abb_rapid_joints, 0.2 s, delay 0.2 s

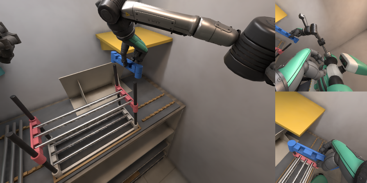R joints 100 15 -84 81 -113 106 -58, 540 -22 403, 11 23 -97, 53 -84 -14, 18, tips 15 29 124, 23 61 126, 6 62 125, -10 43 56, -22 42 51. L joints 38 39 4 98 145 -103 51, 301 222 572, -86 -51 2, -51 86 4, 27, tips 15 -26 125, 24 -68 126, 6 -68 126, -10 -41 66, -21 -39 60. Torso joints 427. Base. Head -6 40. Camera 86 -9 636, 76 -8 -65, -10 -99 0
T_ROB_R: MoveAbsJ [99.6,15.5,-84.0,81.0,-113.4,106.1,-57.8], vmax, fine, tool0;
T_ROB_R: g_MoveTo 17.9;
T_ROB_R: Set_thumb [15.1,28.9,124.3];
T_ROB_R: Set_index [23.5,61.5,126.3];
T_ROB_R: Set_middle [6.4,62.1,125.0];
T_ROB_R: Set_ring [-10.1,43.1,55.8];
T_ROB_R: Set_little [-21.8,41.7,51.3];
T_ROB_L: MoveAbsJ [38.3,38.7,4.1,98.3,145.3,-103.3,51.1], vmax, fine, tool0;
T_ROB_L: g_MoveTo 27.3;
T_ROB_L: Set_thumb [15.4,-25.7,124.6];
T_ROB_L: Set_index [24.0,-68.2,125.5];
T_ROB_L: Set_middle [6.3,-67.7,125.7];
T_ROB_L: Set_ring [-9.7,-40.6,65.9];
T_ROB_L: Set_little [-21.0,-38.7,59.8];
Set_torso [427.2];
Set_base [0.0,0.0,0.0];
Set_head [-5.8,40.0];

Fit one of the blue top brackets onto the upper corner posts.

T_ROB_R: MoveAbsJ [104.9,9.2,-94.6,76.9,-111.8,104.5,-53.5], vmax, fine, tool0;
T_ROB_R: g_MoveTo 2.9;
T_ROB_R: Set_thumb [16.9,46.8,118.6];
T_ROB_R: Set_index [21.6,49.6,122.3];
T_ROB_R: Set_middle [6.3,54.5,122.1];
T_ROB_R: Set_ring [-10.2,43.4,55.6];
T_ROB_R: Set_little [-21.4,41.7,51.3];
T_ROB_L: MoveAbsJ [38.4,38.6,4.0,98.5,145.2,-103.1,51.3], vmax, fine, tool0;
T_ROB_L: g_MoveTo 27.2;
T_ROB_L: Set_thumb [15.7,-25.7,124.6];
T_ROB_L: Set_middle [6.0,-68.4,125.3];
T_ROB_L: Set_ring [-9.7,-40.3,65.0];
T_ROB_L: Set_little [-20.7,-38.6,59.9];
